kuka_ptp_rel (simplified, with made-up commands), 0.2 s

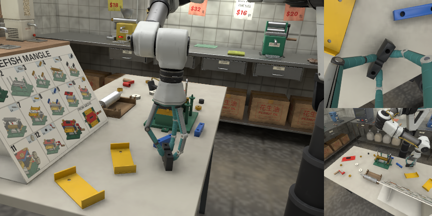R joints 89 41 -114 106 -99 66 73, 426 -121 35, 0 0 -100, -100 9 0, 31, tips 0 -8 200, 24 17 200, -23 17 200. Torso joints 454. Base. Camera 628 553 413, -25 -91 -34, -97 24 6

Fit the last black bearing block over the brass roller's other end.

PTP_REL {A1 -0.05, A2 0.10, A3 -0.04, A4 0.04, A5 -0.08, A6 -0.06, A7 -0.04}
GRIP(15.8)
SET_index({index_x -1.0, index_y -1.1, index_z -0.5})
SET_middle({middle_x 1.0, middle_y -0.6, middle_z -0.4})
